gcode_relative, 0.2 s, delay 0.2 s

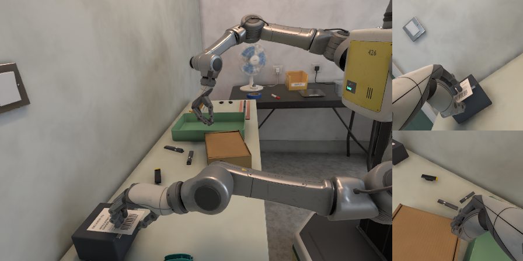R 666 -79 917, -39 29 -87, 89 -12 -43, 0, tips 18 44 133, 26 55 136, 6 54 135, -12 55 132. L 873 404 861, 54 -10 -84, -82 15 -55, 26, tips 15 -29 134, 25 -72 136, 7 -72 136, -11 -72 132. Base. Camera 678 844 1257, 5 -93 -38, -100 -2 -9

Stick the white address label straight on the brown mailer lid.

T1 M100 (middle) 1.0 -0.5 -0.2
T2 G91 G1 X-0.9 Y0.1 Z3.4 A0.0 B0.0 C0.0 S10.8
T2 M100 (thumb) 0.7 -2.1 0.0
T2 M100 (index) 0.0 4.1 0.0
T2 M100 (middle) 0.0 4.1 0.0
T2 M100 (ring) 0.0 4.3 0.0
